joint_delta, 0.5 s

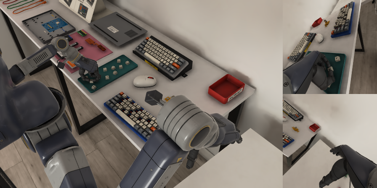R joints 96 76 -39 99 85 -105 -6, 334 -489 366, 0 0 -100, 100 0 0, 96, tips 15 -12 123, 21 106 124, 4 106 125, -13 107 122, -28 104 102. L joints 77 30 -73 89 58 -74 -53, 456 260 7, 0 0 -100, -66 75 0, 3, tips 18 -33 106, 18 -58 108, 7 -43 71, -10 -40 63, -21 -39 57. Torso joints 622. Base. Camera -2 -676 920, 44 55 -71, 74 -67 -5

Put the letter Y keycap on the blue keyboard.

L496510508519504484519497t500494497i501507497m500500495r500500495l500499496
